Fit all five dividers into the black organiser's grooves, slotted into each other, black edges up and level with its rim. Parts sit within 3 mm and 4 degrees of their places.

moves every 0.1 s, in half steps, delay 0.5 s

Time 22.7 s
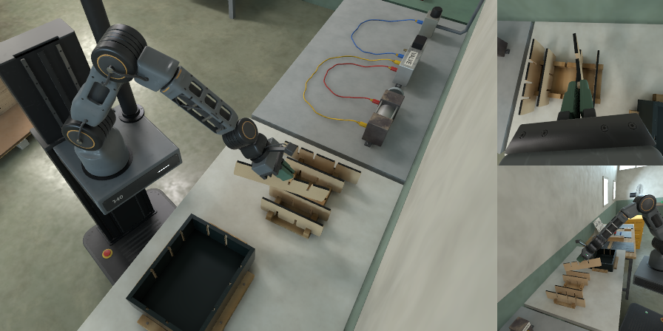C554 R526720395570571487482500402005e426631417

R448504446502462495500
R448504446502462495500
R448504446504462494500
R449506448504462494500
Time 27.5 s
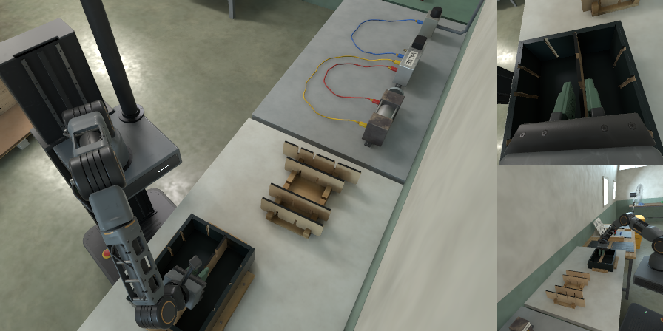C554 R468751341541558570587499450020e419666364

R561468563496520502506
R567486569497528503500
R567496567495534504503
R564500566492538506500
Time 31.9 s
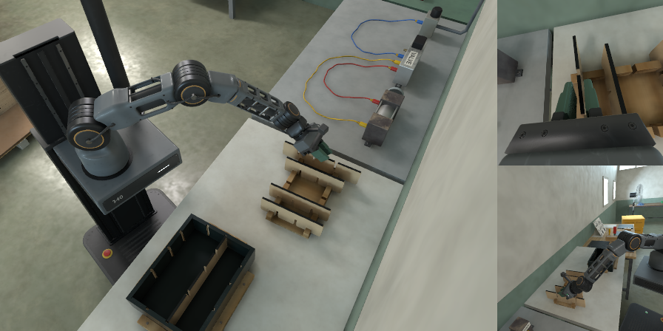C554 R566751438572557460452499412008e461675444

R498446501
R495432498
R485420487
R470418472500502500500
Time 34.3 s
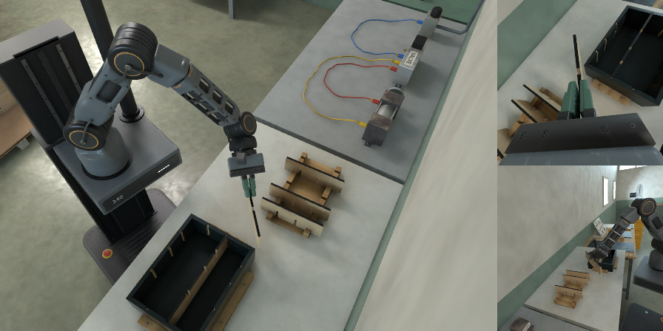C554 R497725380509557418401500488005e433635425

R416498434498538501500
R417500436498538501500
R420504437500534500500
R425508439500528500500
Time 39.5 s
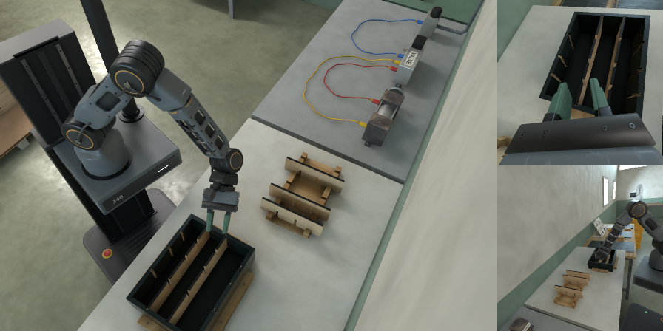C554 R483738367493557418400499508033e439640418

R578500564502462499500
R578500564500462500500
R580500563499460498500
R580500563501460497500
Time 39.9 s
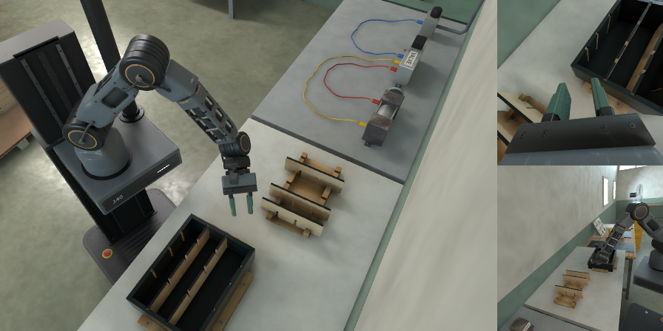C554 R501738380517557420402498478036e441641424

R578500564502460499500
R578500564500462500500
R577500566500460500500
R577500566502460499500
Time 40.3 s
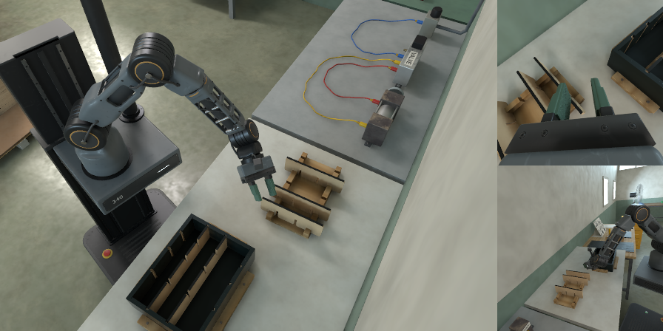C554 R518738394540557428413499451036e444644429

R578502564502462499500
R576506563502468499500
R566510556500476500500
R555514546500486500500
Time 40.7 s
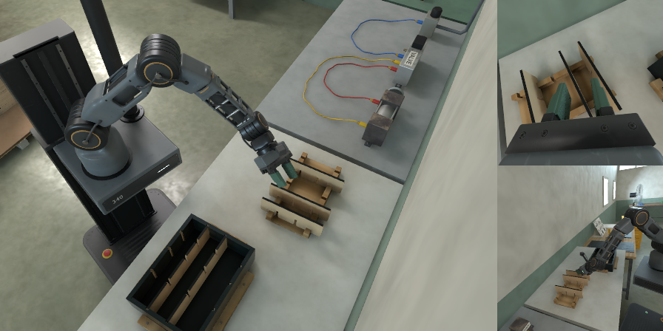C554 R535738409559557442431499428036e447648433

R537518530
R520520515501498497500
R509512505
R502504499
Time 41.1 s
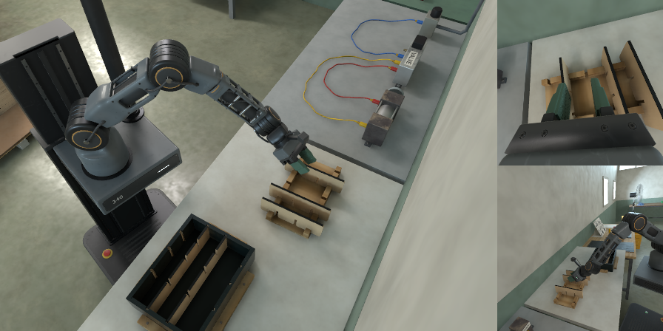C554 R551739422570557458449499414036e452655436

hold
hold
hold
R500500500
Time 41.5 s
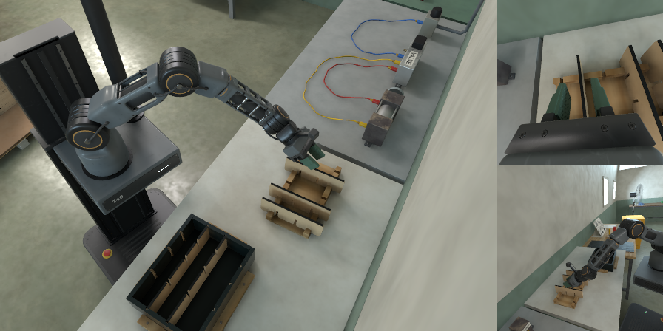C554 R556743427572557460452500412036e456660437

R500506500500500500484
R498516501
R498526501
R500532500
R500530500
R499520498
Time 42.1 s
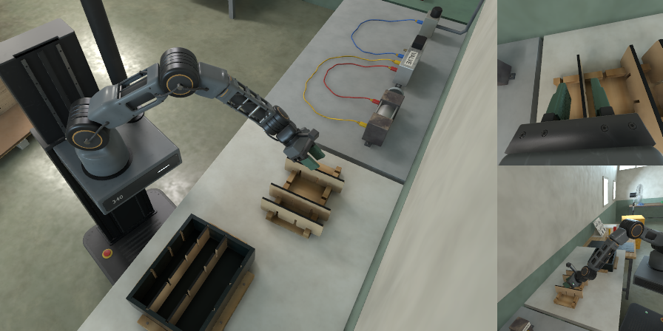C554 R556743427572557460452500412036e456661437

R500512500501500502480
R500506500
R500504500500500500500
hold
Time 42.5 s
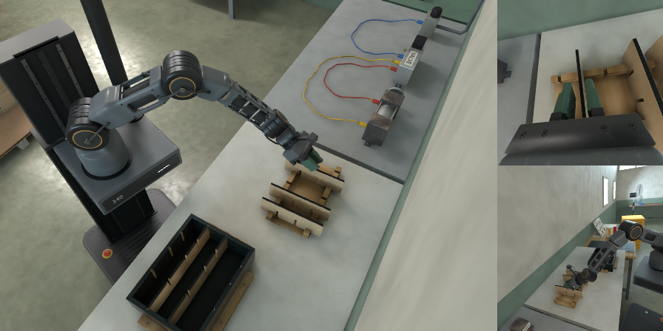C554 R556749427572557460452500412020e458664438

hold
R500488500
R500470500
R500446500
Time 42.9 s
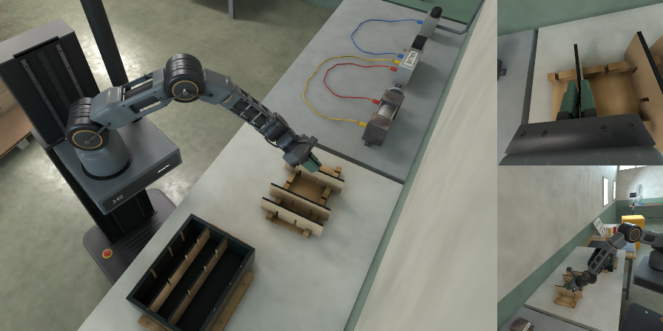C554 R556751427572557460452499412006e458665438

R495430498
R484418488501500502500
R468416472
R447430454502500504500
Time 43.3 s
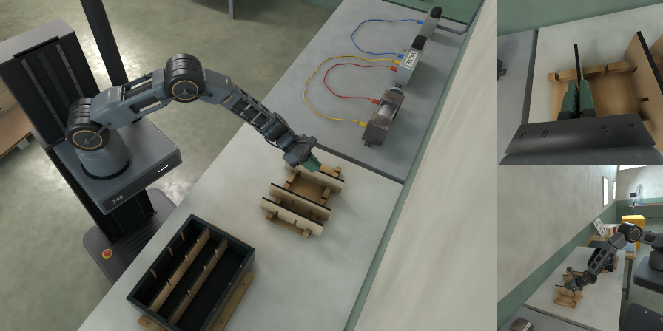C554 R556750427572557460452499412005e457663438

R432450440503500507500
R423468434504502509500
R417480430504502509500
R413488431507502510500
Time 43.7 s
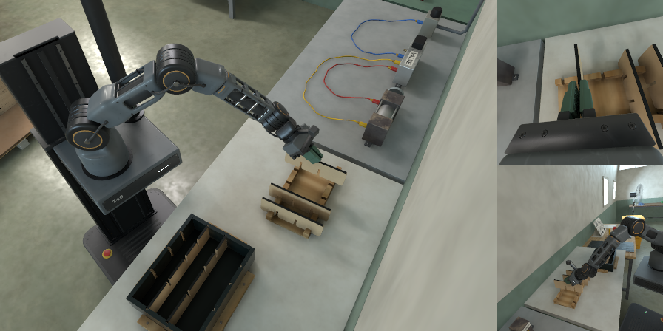C554 R554734425572558461452500412005e450651435

R413490431507502512500
R413492431506502513500
R412492429505502511500
R412492429505502511500
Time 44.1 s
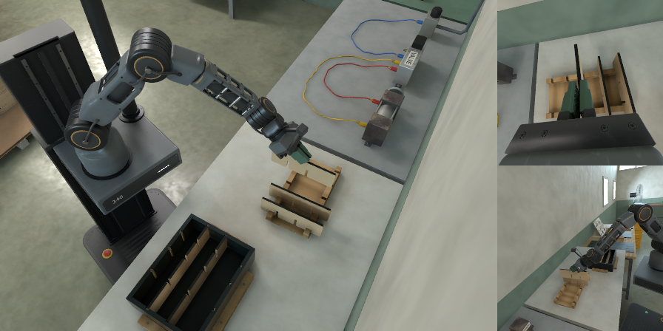C554 R539724412569562462452499412005e437638429

R413494431505502511500
R415496431504500509500
R417496430505500507500
R423498435505502507500
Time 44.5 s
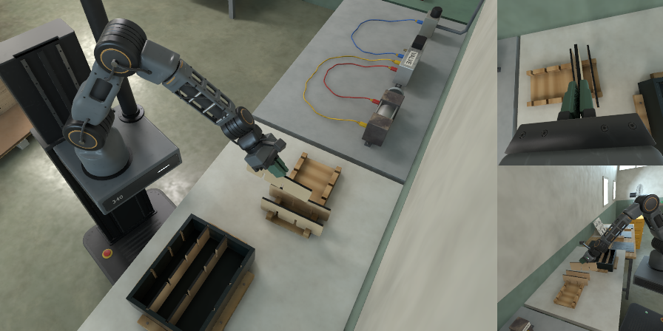C554 R520721398563569464451499413005e424629423

R432500440
R435500437
R435500426497502499500
R436504419495502493500e481498482
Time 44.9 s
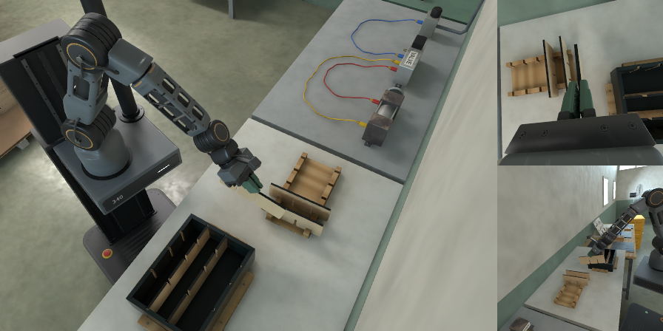C554 R501720383558574467451499413005e412625419

R440510419493500490500
R439512402488502483500
R439516396487502480500
R444512407487502481500
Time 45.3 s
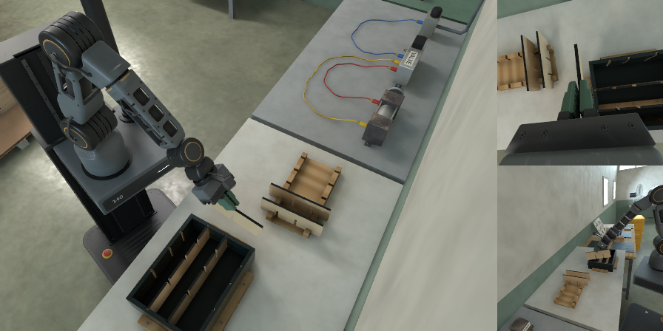C554 R486719369556576468450500413005e404624417

R445516415488500483500
R446520423490500487500
R453522438494500492500
R463524455
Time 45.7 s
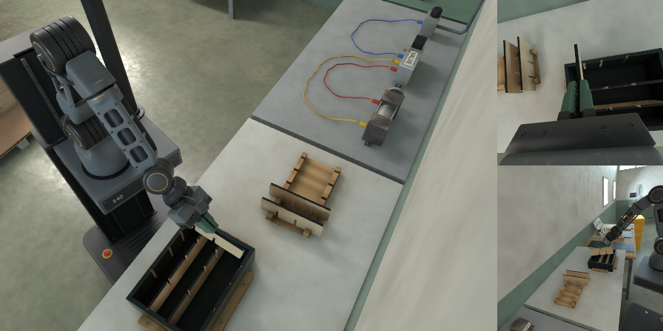C554 R473721351563569463449500414005e404624409

R477526473
R487522486
hold
hold
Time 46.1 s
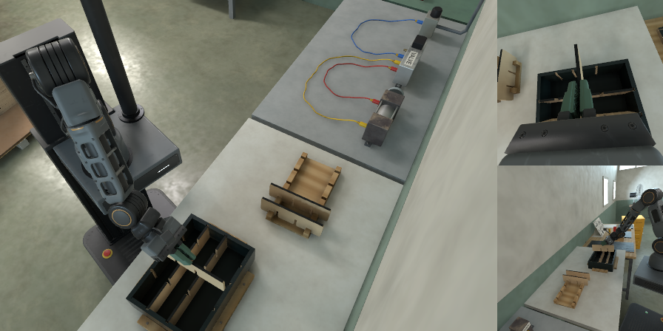C554 R461725333570558458449499414005e403628397

hold
hold
R502508499
R502516499498500501500
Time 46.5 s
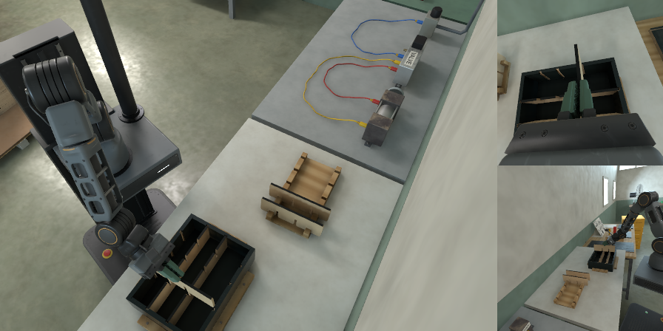C554 R457730328570558458449499414005e403631392

R500518500
R500520500
R500524500
R500528500
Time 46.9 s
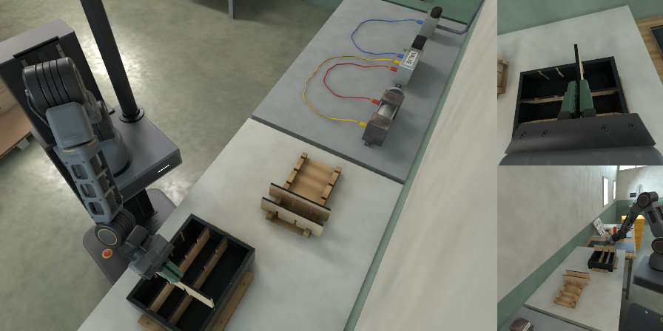C554 R457731328570558458449499414005e403631391

R500536500
R500546500
R499552498
R499550498
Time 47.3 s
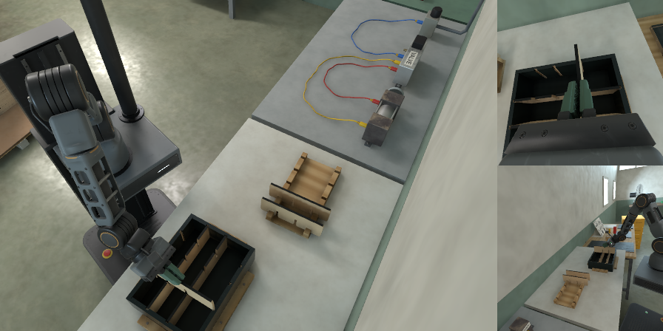C554 R457736328570558458449498414005e405633388

R500540500
R500530500
hold
R500504500
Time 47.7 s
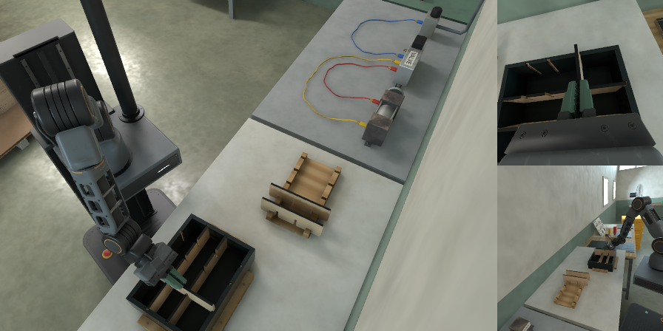C554 R457745328570557458449498414005e408639381

hold
hold
R500502500500500500515
R500500500
